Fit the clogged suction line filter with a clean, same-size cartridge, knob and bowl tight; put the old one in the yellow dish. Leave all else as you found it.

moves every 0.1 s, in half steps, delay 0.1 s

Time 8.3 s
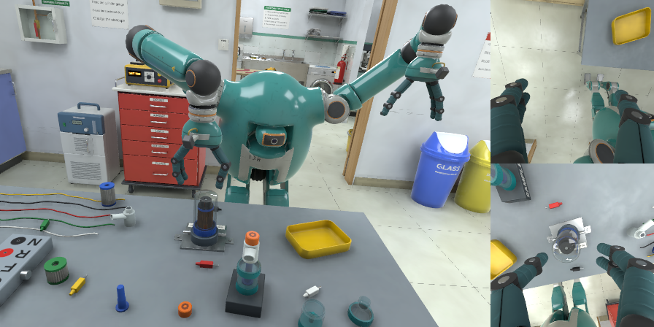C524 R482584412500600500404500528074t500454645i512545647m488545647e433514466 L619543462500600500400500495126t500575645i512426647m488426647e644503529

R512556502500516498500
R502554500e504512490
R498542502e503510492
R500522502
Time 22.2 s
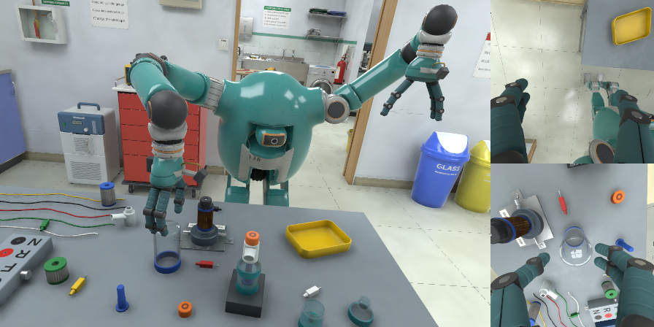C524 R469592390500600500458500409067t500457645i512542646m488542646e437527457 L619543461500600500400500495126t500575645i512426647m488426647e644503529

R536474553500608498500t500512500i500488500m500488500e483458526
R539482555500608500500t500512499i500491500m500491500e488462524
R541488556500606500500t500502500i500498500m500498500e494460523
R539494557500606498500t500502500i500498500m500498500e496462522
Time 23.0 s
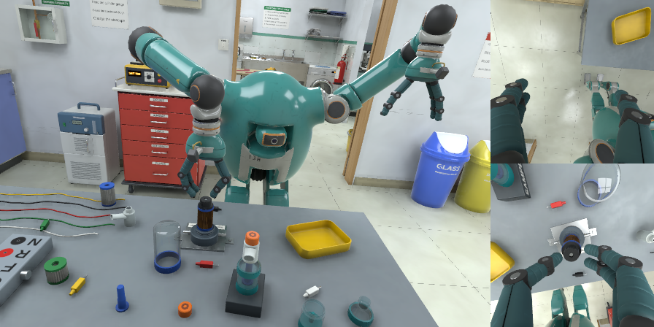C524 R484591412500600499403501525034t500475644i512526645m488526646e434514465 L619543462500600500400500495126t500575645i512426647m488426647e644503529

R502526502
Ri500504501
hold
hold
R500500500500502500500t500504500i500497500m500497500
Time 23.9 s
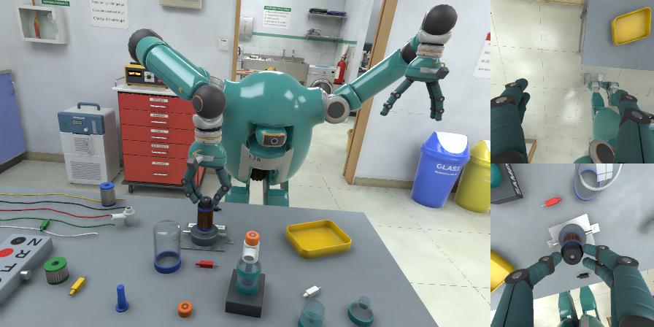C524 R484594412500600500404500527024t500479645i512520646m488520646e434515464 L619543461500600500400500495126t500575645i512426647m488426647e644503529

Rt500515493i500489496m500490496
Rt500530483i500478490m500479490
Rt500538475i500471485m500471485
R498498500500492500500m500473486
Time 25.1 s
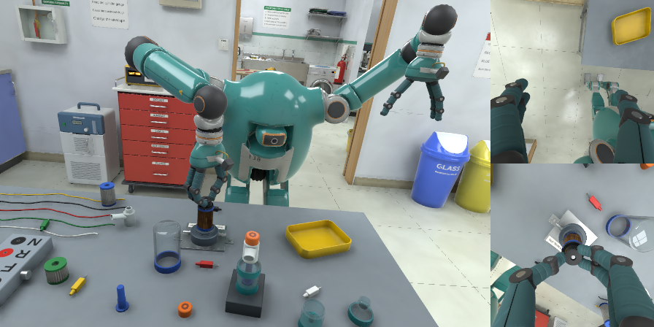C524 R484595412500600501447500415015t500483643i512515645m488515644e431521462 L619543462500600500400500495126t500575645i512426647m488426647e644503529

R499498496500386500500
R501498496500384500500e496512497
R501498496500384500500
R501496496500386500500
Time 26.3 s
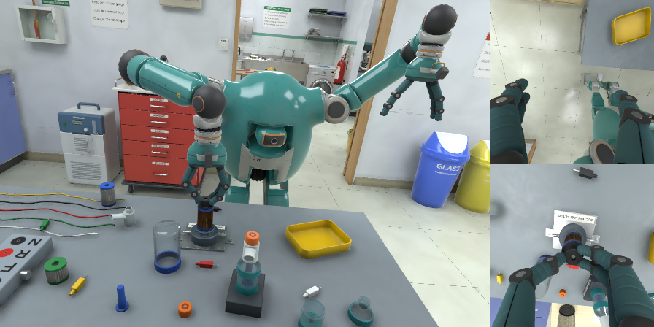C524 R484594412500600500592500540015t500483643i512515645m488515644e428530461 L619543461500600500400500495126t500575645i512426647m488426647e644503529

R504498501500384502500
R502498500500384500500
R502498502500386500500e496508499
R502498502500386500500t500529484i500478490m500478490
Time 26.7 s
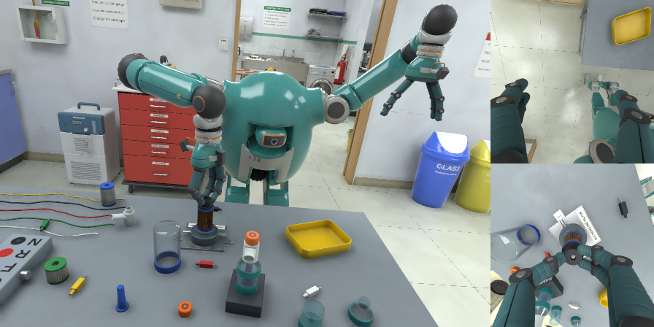C524 R484594412500600500530500595015t500483643i512515645m488515644e427532460 L619543461500600500400500495126t500575645i512426647m488426647e644503529

R502498502500386502500t500511496i500492497m500492497
R502498502500394500500t500499500i500501500m500501500e498506500
R500498502500434500500t500498500i500502500m500502500
R500498500500476500500t500498500i500503500m500503500
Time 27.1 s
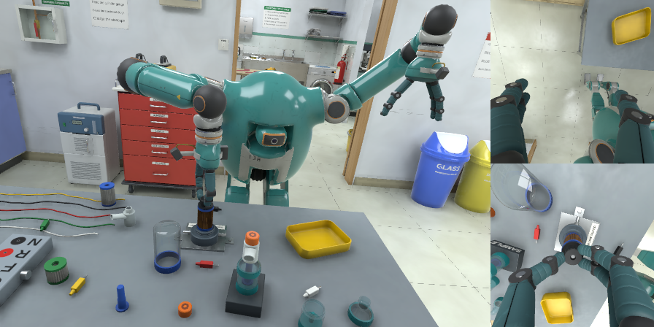C524 R484594412500600500454500589019t500481644i512517645m488517645e427533460 L619543461500600500400500495126t500575645i512426647m488426647e644503529

Rt500497500i500504500m500504500
R500500500t500495501i500507501m500507501
R500500500498500500500t500494501
R500500500498508500500t500496501i500505501
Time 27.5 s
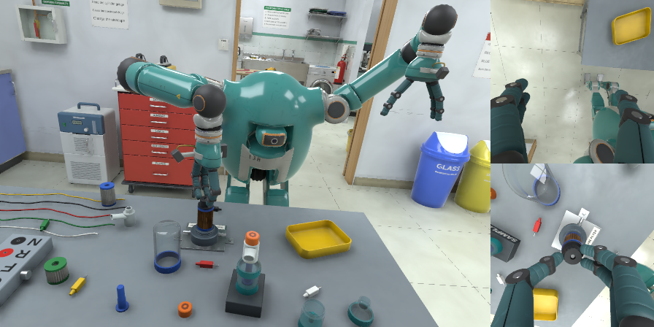C524 R484594412500600500450500587029t500476645i512522646m488522645e427533460 L619543461500600500400500495126t500575645i512426647m488426647e644503529

R500500500500546500500m500502501
R500500500502588500500
R500500500500608500500e504486503
R500500500500612500500m500501500
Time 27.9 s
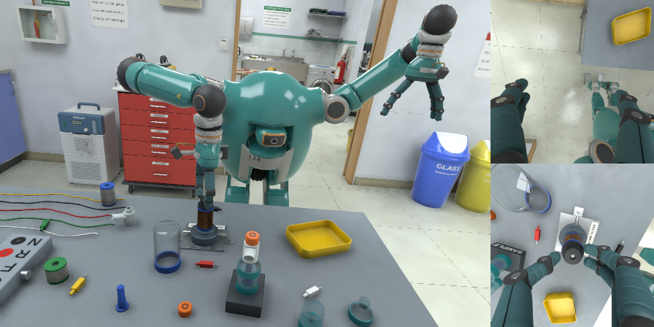C524 R484594412500600500492500600035t500473645i512525646m488525647e427532460 L619543461500600500400500495126t500575645i512426647m488426647e644503529

R500500500500612500500
R500500500500612500500e504486503
R500500500500612500500
R500498500500612500500
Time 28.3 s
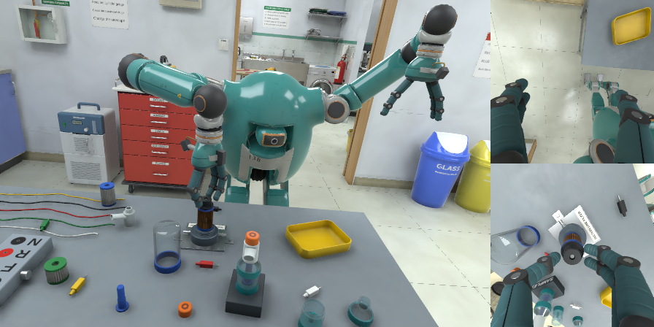C524 R484594412499600500568501573035t500473645i512525646m488526646e428529461 L619542461500600500400500495126t500575645i512426647m488426647e644503529

R498502500500614500500e504488503
R500500500498612500500
R500500500498612500500
R500498500500612498500e504488503
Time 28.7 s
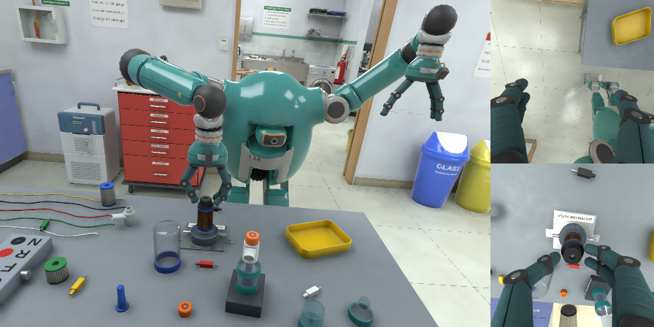C524 R484594412499600500600501498035t500473645i512525646m488526646e429528461 L619543461500600500400500495126t500575645i512426647m488426647e644503529

R500498500500614498500
R500500500500612500500
R500502500500612500500e506486503
R500500500500612500500
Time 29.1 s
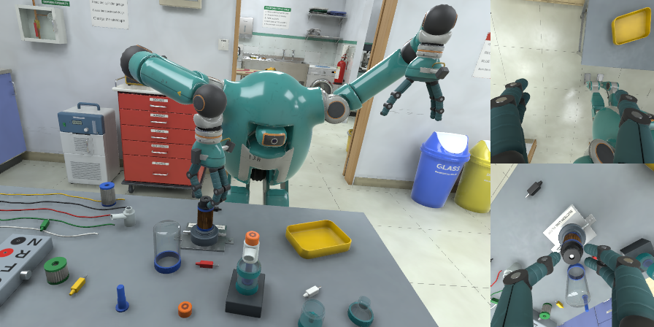C524 R484594412500600500565501424035t500473645i512525646m488526646e430525462 L619543461500600500400500495126t500575645i512426647m488426647e644503529

R500498500500612500500
R500500500500612500500e506486503
R500500500500614500500
R500500500500614500500e505484505
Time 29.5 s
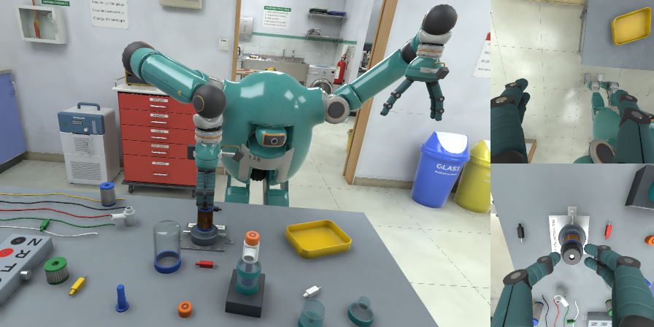C524 R484594412500600501487501401035t500473645i512525646m488526646e431522462 L619543461500600500400500495126t500575645i512426647m488426647e644503529

R500502500500612500500
R500498500498604500500t500504500i500496500m500496500e505484505
R500500500498566500500t500512500i500489500m500488500
R500500500500516500500t500512500i500488500
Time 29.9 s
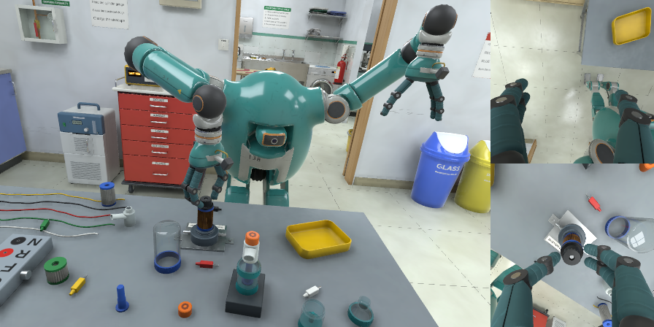C524 R484594412500600500421500439031t500476645i512524646m488524647e432519463 L619543461500600500400500495126t500575645i512426647m488426647e644503529

R500502500500454500500t500502500i500499500m500499500
R498500500500408500500t500510495i500496497m500495497e494512497
R498502500500388500500t500525486i500484492m500482491
R498500500500384500500t500538475i500473485m500471485
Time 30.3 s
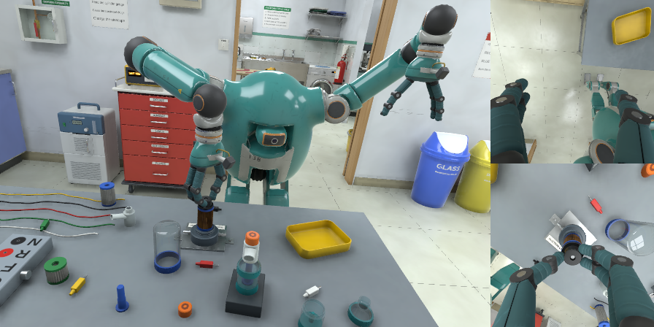C524 R485594412500600500452501412019t500481645i512516645m488518646e431521462 L619543461500600500400500495126t500575645i512426647m488426647e644503529

R496498497500384500500i500474487e494510499
R496498497500384500500t500538475i500472486m500469484
R497496495500384502500m500469485
R497496495500384500500i500473487e494514497
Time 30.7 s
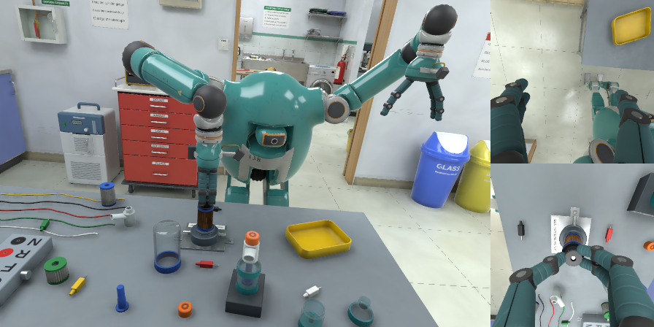C524 R484594413500600501535501406016t500483644i512515644m488517645e430525462 L619543462500600500400500495126t500575645i512426647m488426647e644503529

R499498496500384500500
R499498496498384500500e496510497
R499498494498384500500
R501498494500384500500
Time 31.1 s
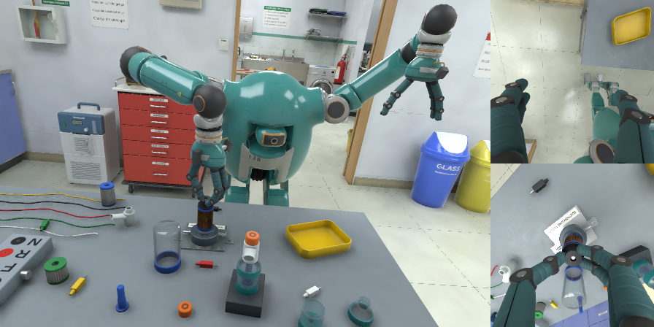C524 R484594413500600500594500466016t500483644i512515644m488517645e428527461 L619543462500600500400500495126t500575645i512426647m488426647e644503529

R503498494500384500500e501510496
R503498496500382500500
R503496496500382500500e501508496
R505498497498382500500
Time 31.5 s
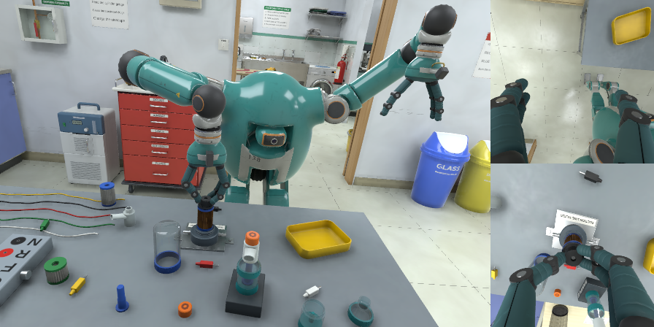C524 R484594412500600500587500549015t500483644i512515644m488517645e428530461 L619543462500600500400500495126t500575645i512426647m488426647e644503529

R504498499498384500500
R504498499500384500500e500506498
R504498499500382502500
R506498501498382500500t500530483i500479490m500476489
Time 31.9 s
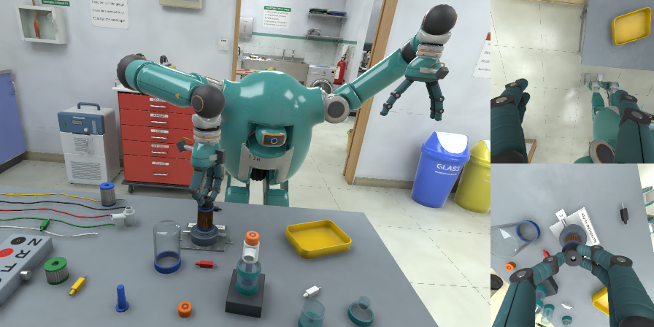C524 R484594412500600500520500598015t500483644i512515645m488517645e427532460 L619543461500600500400500495126t500575645i512426647m488426647e644503529

R504498503500382500500t500511496i500492498m500491498e498506500
R504498503500390500500t500499500i500501500m500501500
R504498503500432500500t500498500i500502500m500502500
R502498502500474500500t500498500i500503500m500503500
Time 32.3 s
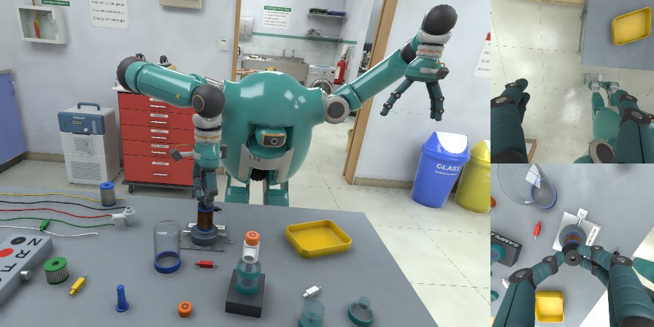C524 R484594412500600500444500583020t500480645i512516645m488518646e427534460 L619543461500600500400500495126t500575645i512426647m488426647e644503529

Rt500498500i500504500m500504500
Rt500495500i500507501m500505501
Rt500494500i500507501m500505500
Rm500504500
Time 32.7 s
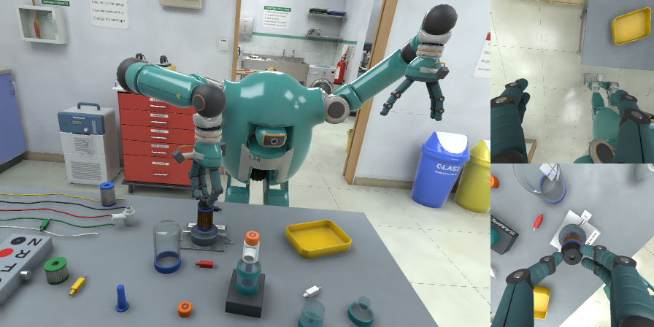C524 R484594412500600500439500580029t500476645i512521646m488523646e427534460 L619543461500600500400500495126t500575645i512426647m488426647e644503529

R500500500500508500500t500498501i500503501
R500500500500548500500m500501501
R500500500500592500500e502490502
R500500500500612500500i500501500
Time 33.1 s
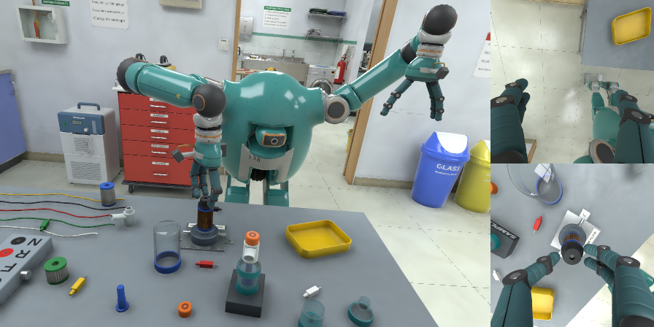C524 R484594412500600500460500592036t500473646i512525647m488526646e427533460 L619543461500600500400500495126t500575645i512426647m488426647e644503529

R500500500498616500500
R500500500500616500500e504486503
R500500498500616500500
R500500498500618500500
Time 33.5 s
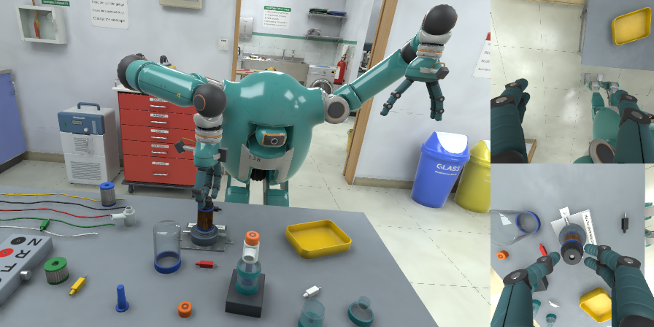C524 R484594412500600500544501590036t500473646i512526647m488526647e428530461 L619543461500600500400500495126t500575645i512426647m488426647e644503529

R500502500500618500500e504492501
R500500500500616500500
R500498500500616500500e503484505
R500500500500616498500
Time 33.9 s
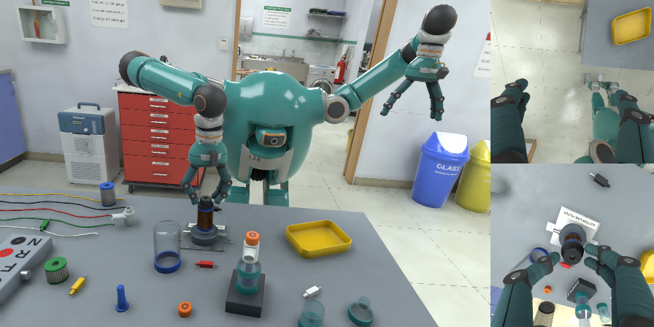C524 R484594412499600500597501524036t500473646i512526647m488526647e429528461 L619543461500600500400500495126t500575645i512426647m488426647e644503529

R500500500498616500500
R498500500500616500500e504488503
R500498500500616500500
R500500500500618500500e505482505
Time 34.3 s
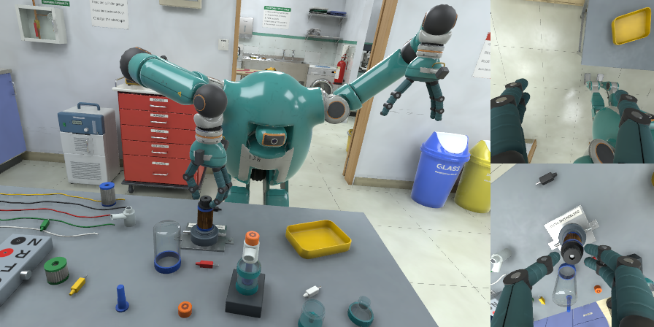C524 R484594412499600500581501442036t500473646i512526647m488526647e429526461 L619543461500600500400500495126t500575645i512426647m488426647e644503529

R500502500500618500500
R500500500500616498500
R500500500500616498500e503486505
R500500500500616500500
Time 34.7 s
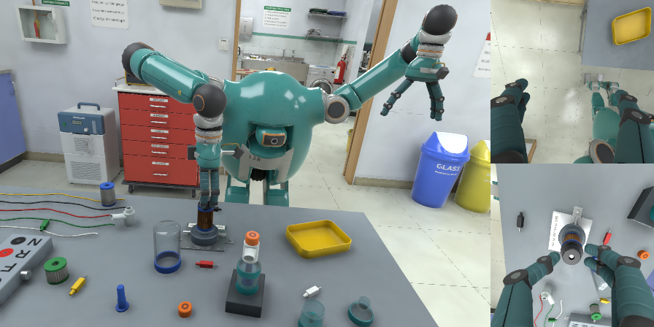C524 R484594412500600501508501400036t500473646i512526647m488526647e430523462 L619543461500600500400500495126t500575645i512426647m488426647e644503529

R502498500500616500500
R500500500500616500500e507482505
R498500500500608500500t500505500i500496500m500495500
R500500500500568500500t500513500i500488500m500487500
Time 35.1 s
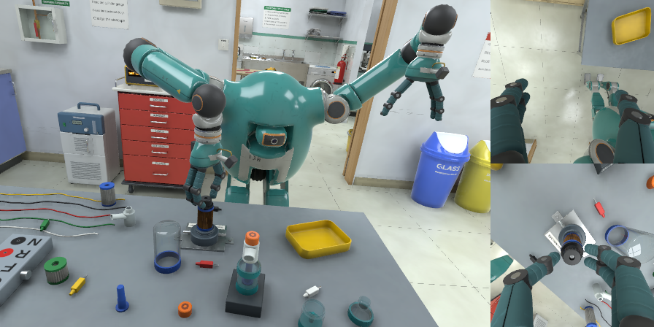C524 R484594412501600501429501429036t500473646i512526647m488526647e432519463 L619543461500600500400500495126t500575645i512426647m488426647e644503529

R500500502500516500500t500513500i500488500m500487500
R500500500500454500500t500501499i500499500m500499499
R498500500500408502500t500511494i500496497m500493496e494512497
R498500500500388502500t500526486i500484492m500482491
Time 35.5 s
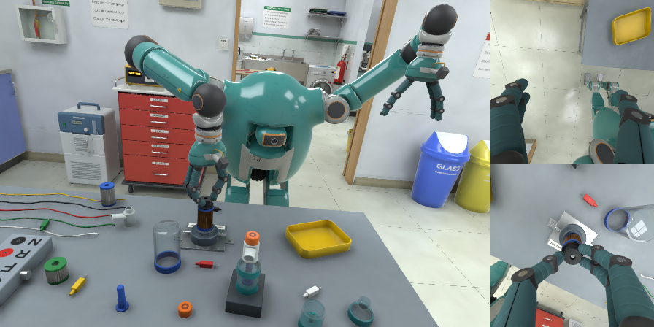C524 R484594412501600501433501426022t500479646i512518647m488518647e431521463 L619543462500600500400500495126t500575645i512426647m488426647e644503529

R498500500500384500500t500537477i500474487m500473486e494512497
R498498498500384500500t500538475i500474487m500471485
R498498498500382500500t500539475i500473487m500469484
R498496498500384500500e494510499
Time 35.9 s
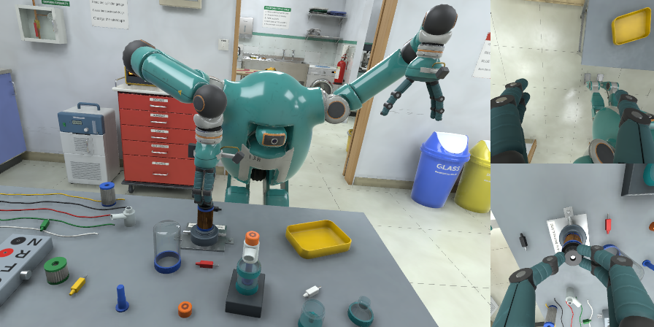C524 R484594412500600501512501401016t500482644i512515644m488517645e430524462 L619543462500600500400500495126t500575645i512426647m488426647e644503529

R499496496500384500500m500468484
R499496496500384500500i500473486
R499496496500382500500e496508499
R501496496500382500500
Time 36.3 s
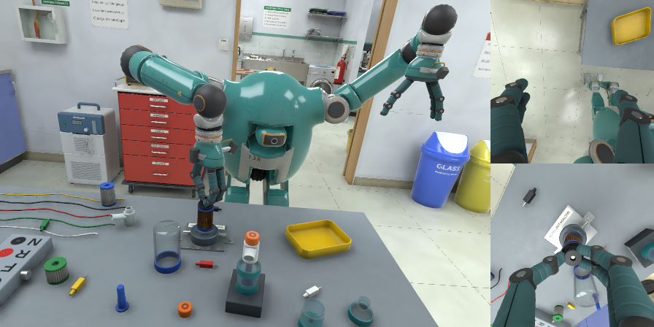C524 R484594413499600501583501445016t500483644i512515645m488517645e429527461 L619543462500600500400500495126t500575645i512426647m488426647e644503529

R501496496500384500500
R501496496500384500500e498508498
R503496496500382500500
R502496498498382500500
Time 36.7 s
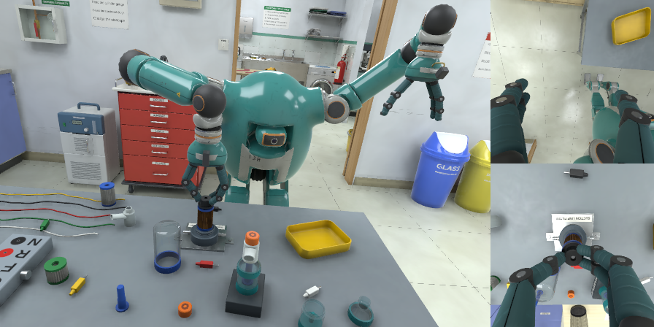C524 R484594412499600500596501528016t500483644i512515645m488517646e428529461 L619543461500600500400500495126t500575645i512426647m488426647e644503529

R502496498498382500500e496508499
R502496498500382500500
R504496499500384500500
R504496501500384500500e498506500
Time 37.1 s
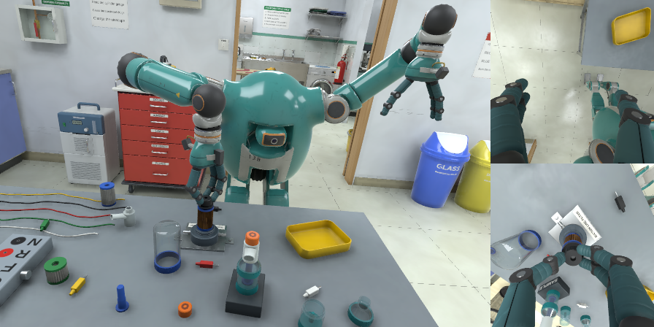C524 R484594412500600500540500592016t500483644i512515645m488517646e427532460 L619543461500600500400500495126t500575645i512426647m488426647e644503529

R504496501498384500500t500530484i500479491m500475489
R502496500498384500500t500511496i500493497m500491497
R502496502500390500500t500499500i500501500m500501500e498510498
R502498502500430502500t500498500i500502500m500502500
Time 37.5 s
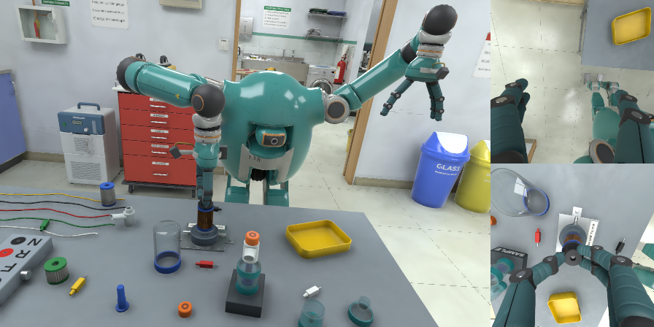C524 R484594412501600500457500590018t500481645i512515645m488517646e427534460 L619543461500600500400500495126t500575645i512426647m488426647e644503529

Rt500498500i500503500m500503500
Rt500497500i500503500m500504500
Rt500495500i500507501m500506500
Rt500494500i500507501
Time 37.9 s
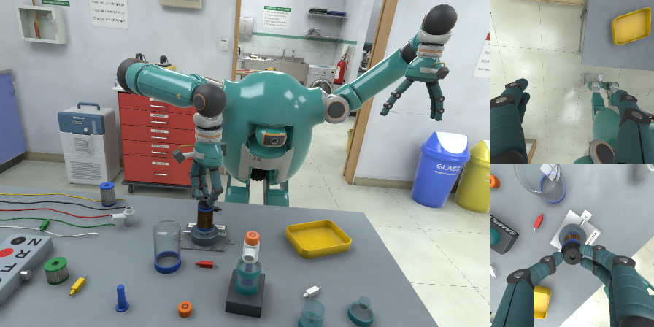C524 R484593412500600500440500580025t500477645i512519645m488521646e427534460 L619543461500600500400500495126t500575645i512426647m488426647e644503529

Rt500497500m500504500
R500500500500508500500
R500500500500548500500
R500500500500592500500e502490502
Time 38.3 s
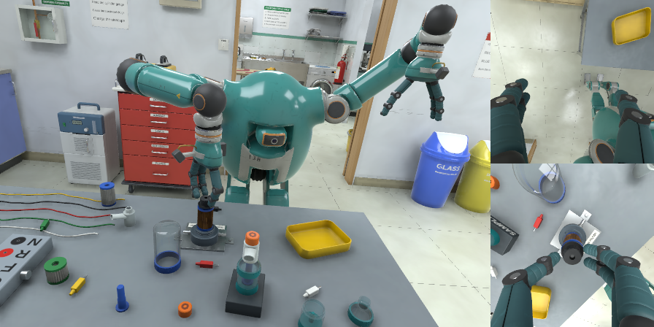C524 R484593412500600500445500584035t500473645i512525646m488526646e427534460 L619543461500600500400500495126t500575645i512426647m488426647e644503529

R500500500500614500500
R500500500498618498500e501484504
R500500498498618500500
R500498500500618500500
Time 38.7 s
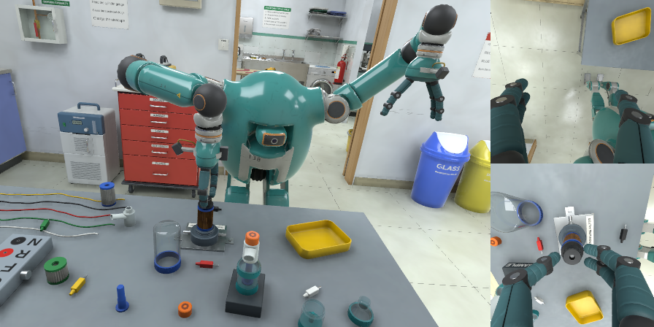C524 R484593412500600499525501597035t500473645i512525646m488526646e427531461 L619543461500600500400500495126t500575645i512426647m488426647e644503529

R500500500500618498500e504490501
R500500500500618498500
R500500500500618500500e506488501
R500502500500618500500
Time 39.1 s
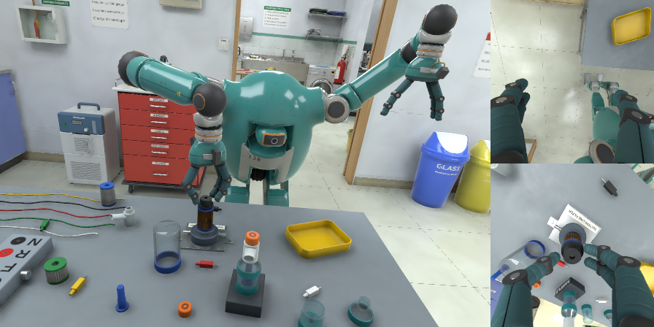C524 R484593412500600500590500543035t500473645i512525646m488526646e428529461 L619543461500600500400500495126t500575645i512426647m488426647e644503529

R500498500500618500500e506488501
R500498500500618498500
R500500500500618500500e506484503
R498502500500618500500
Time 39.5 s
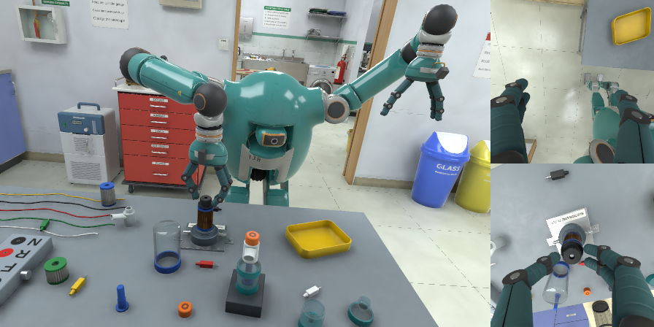C524 R484593412500600500590500457035t500473645i512525646m488526646e429526461 L619543461500600500400500495126t500575645i512426647m488426647e644503529

R500500500500618500500e506486503
R500500500500618498500
R500498500500618498500e503486505
R500498500500618500500
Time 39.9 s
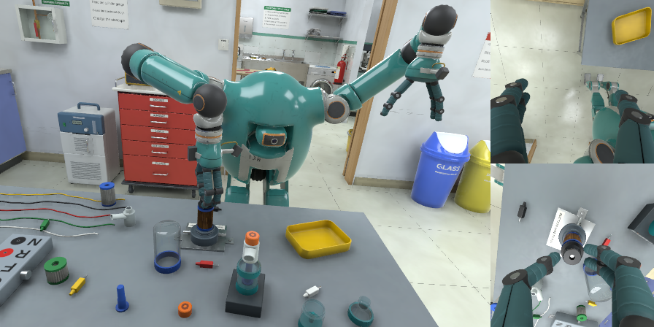C524 R484593412500600501525500403035t500473645i512525646m488526646e430523462 L619543461500600500400500495126t500575645i512426647m488426647e644503529

R500500500500618500500e510480504
R500502500500618500500
R500500500500618500500
R500500500500610500500e508486503
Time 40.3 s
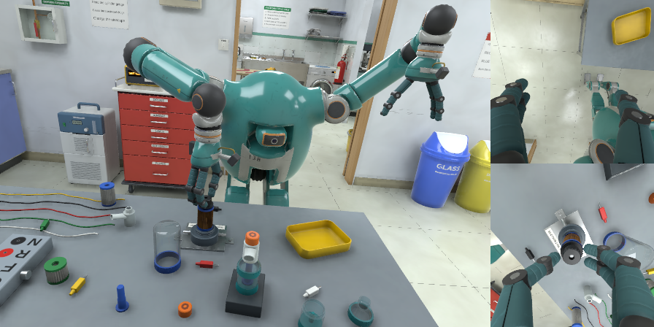C524 R484593412500600501441501419035t500473645i512525646m488526646e432520463 L619543461500600500400500495126t500575645i512426647m488426647e644503529

R500500500500568500500
R500500500500524500500t500503500i500497500m500497500
Rt500511500i500489500m500489500
Rt500511500
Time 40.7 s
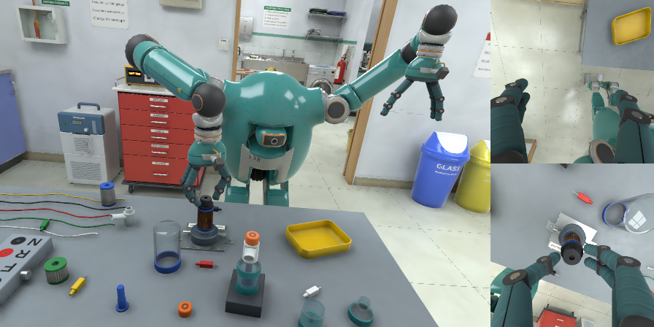C524 R484593412500600501413501450032t500475645i512524646m488524646e432519463 L619543461500600500400500495126t500575645i512426647m488426647e644503529

R500500500500500500500t500510500i500490500m500490500
Rt500508496i500497498m500496498
Rt500523488i500486493m500484493
R498500500500492500500t500536476i500475486m500473485
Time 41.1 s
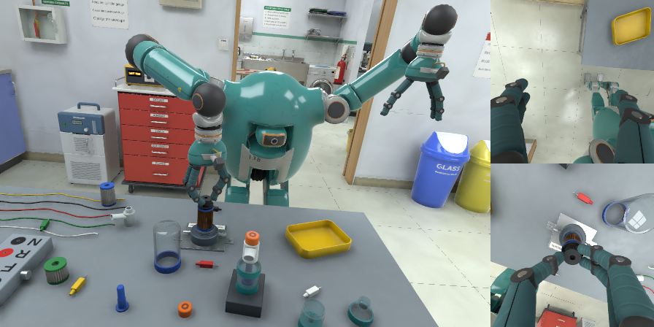C524 R484593412501600501413501450019t500481645i512516646m488518646e432519463 L619543462500600500400500495126t500575645i512426647m488426647e644503529

R498498500500452500500t500537476i500474486m500472485
R498498500500408500500t500539475i500471486m500469484e494508499
R498496500498386500500t500538475
R498496498498382500500
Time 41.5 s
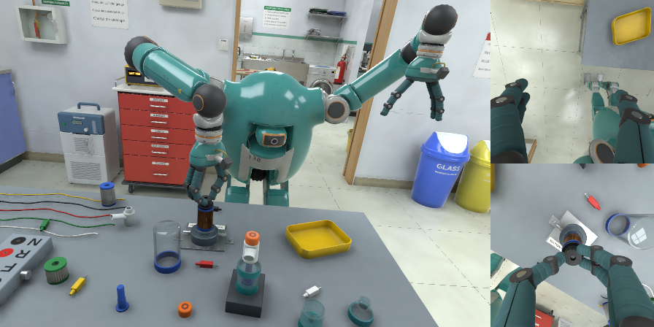C524 R485594412500600501444501417015t500483644i512514645m488517645e431521463 L619543461500600500400500495126t500575645i512426647m488426647e644503529

R496496497500380500500i500472485e492516497
R498496498500382500500
R498496498500382500500
R499496496500380500500e496508499
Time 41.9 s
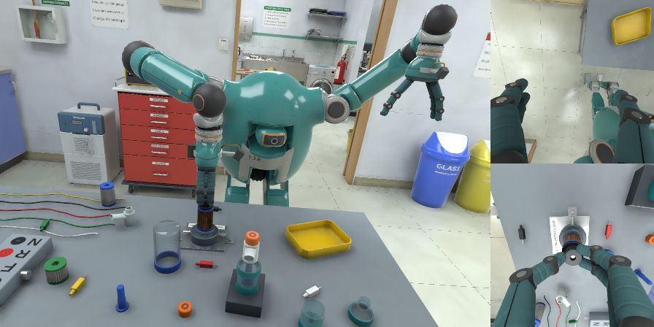C524 R484594412500600501527501404015t500483644i512514645m488517645e430525462 L619543462500600500400500495126t500575645i512426647m488426647e644503529

R499496496500380500500
R501494496498382500500
R501494496498382500500e497514495
R501494496500380502500
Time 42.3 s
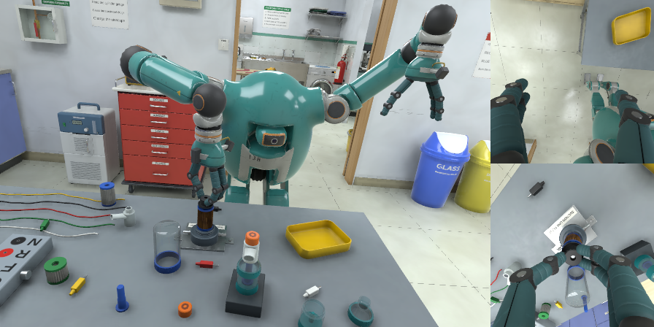C524 R484593412500600500591500459015t500483644i512514645m488517645e428527461 L619543461500600500400500495126t500575645i512426647m488426647e644503529

R503494496500380502500e498510498
R503494496500382500500
R502494498500380500500e498504500
R502494498498380500500
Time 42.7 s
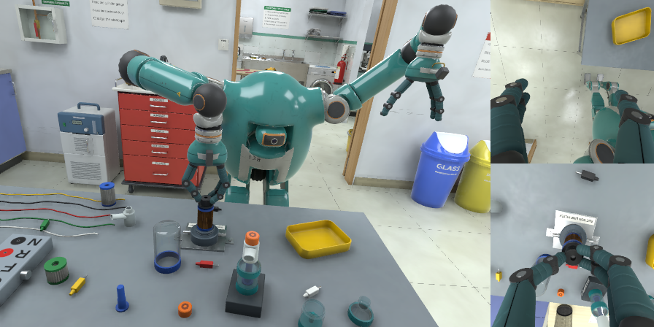C524 R484593412499600501590500544015t500483644i512514645m488517645e428530461 L619543461500600500400500495126t500575645i512426647m488426647e644503529

R502492498498380500500
R502492500500382500500e498510498
R504492501500382500500e498506500
R502494500498382500500m500468483e498504500
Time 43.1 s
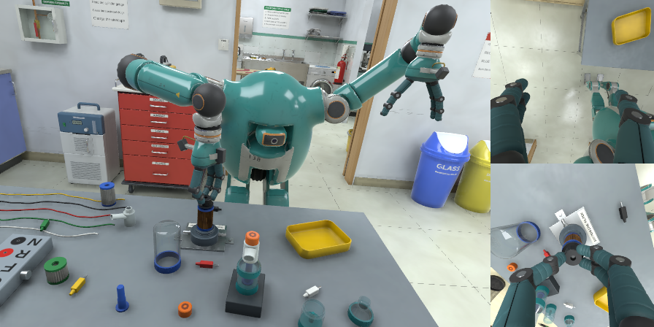C524 R484593412500600500523500597015t500483644i512514645m488517646e427532461 L619543461500600500400500495126t500575645i512426647m488426647e644503529

R500500500500382500500
R500502500500390502500
R502500500500432500500
R500500502500474500500
